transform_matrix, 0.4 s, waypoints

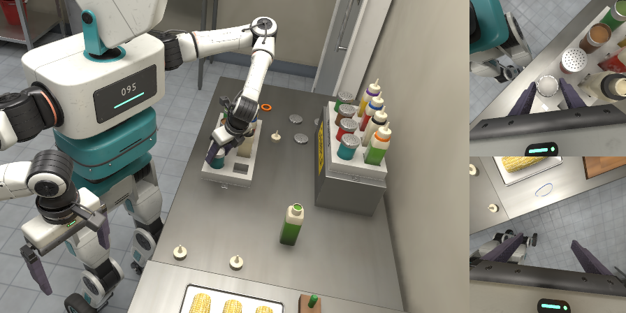R 360 -345 1057, 0 0 -100, 0 -100 0, 128. L 270 249 918, -36 7 -93, 18 98 0, 62. Base. Camera 828 -559 1780, -39 64 -66, 80 59 11
right matrix: 1.000 -0.001 -0.001 0.360 -0.001 -1.000 0.000 -0.345 -0.001 0.000 -1.000 1.057; gripper: 0.128
left matrix: -0.918 0.176 -0.355 0.270 0.163 0.984 0.066 0.249 0.361 0.002 -0.932 0.918; gripper: 0.062
base: 0.000 0.000 0.000

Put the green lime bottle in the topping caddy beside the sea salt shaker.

right matrix: 1.000 0.000 0.000 0.360 0.000 -1.000 0.000 -0.344 0.000 0.000 -1.000 1.057
left matrix: -0.920 0.172 -0.353 0.273 0.161 0.985 0.060 0.249 0.359 -0.001 -0.934 0.945
